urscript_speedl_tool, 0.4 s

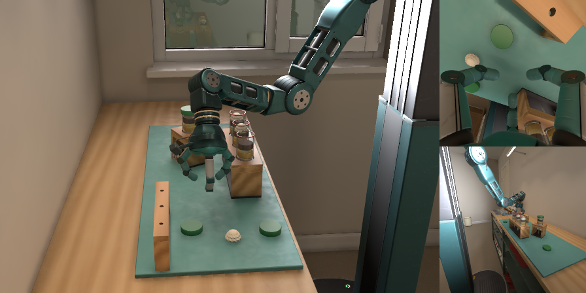R -29 588 1115, -2 100 5, -12 -5 99, 52, tips 0 -34 139, 30 17 139, -30 17 139. Base. Camera 703, 0 40 92, 100 0 0

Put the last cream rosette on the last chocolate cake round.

speedl(in_tool([-0.100, -0.221, 0.097, 0.08, -0.01, -0.79]), a=5)
rq_move(166)
set_thumb([0.000, 0.000, 0.000])
set_index([0.000, 0.000, 0.000])
set_middle([0.000, 0.000, 0.000])
set_base([0.000, 0.000, 0.000])
